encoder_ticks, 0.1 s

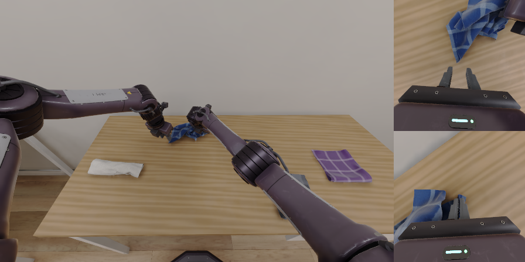R joints 65 -12 -45 18 -20 -63 -93, 737 -46 839, 41 -25 -88, -53 -85 -1, 3. L joints 104 25 -126 77 -50 12 -60, 632 154 902, 23 -11 -97, -44 -90 0, 33. Torso joints 730. Base. Head 0 45. Camera 137 1 1444, 70 0 -71, 0 -100 0
2786,1908,1541,2248,1826,1330,985,3,3236,2334,611,2919,1485,2186,1363,33,730,0,0,2048,2047,2560

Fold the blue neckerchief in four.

2770,1933,1540,2295,1792,1308,1011,4,3234,2327,613,2913,1484,2186,1365,33,730,0,0,2048,2048,2560
